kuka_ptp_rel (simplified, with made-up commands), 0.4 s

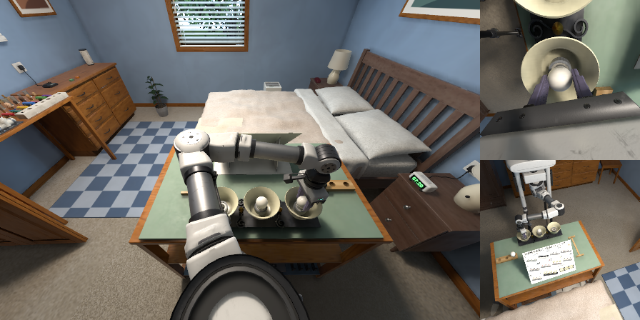R joints -26 94 92 123 87 86 162, 566 -237 128, 0 0 -100, 98 17 0, 44. Torso joints 667. Base. Head 0 45. Camera 251 0 661, 71 0 -71, 0 -100 0

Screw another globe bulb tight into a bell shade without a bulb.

PTP_REL {A1 0.20, A2 0.16, A3 0.10, A4 0.01, A5 0.12, A6 -0.10, A7 -3.68}
GRIP(58.8)
